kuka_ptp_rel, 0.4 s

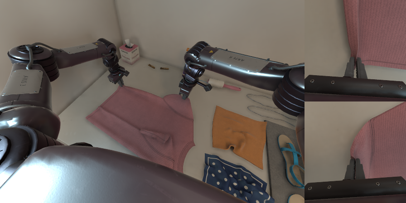R joints 97 3 -112 63 -73 12 74, 571 -9 103, 5 -1 -100, -97 22 -6, 2. L joints 88 51 -108 63 -65 7 2, 580 421 44, 10 -2 -99, -97 22 -11, 5. Torso joints 707. Base. Head 20 54. Camera 125 27 627, 54 20 -81, 34 -94 0

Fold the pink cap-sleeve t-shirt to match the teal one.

R: PTP_REL {A1 4.84, A2 2.91, A3 -0.13, A4 12.78, A5 0.87, A6 -0.67, A7 9.05}
R: GRIP(0.0)
L: PTP_REL {A1 0.78, A2 4.78, A3 0.86, A4 6.59, A5 1.04, A6 -2.55, A7 1.33}
L: GRIP(6.8)
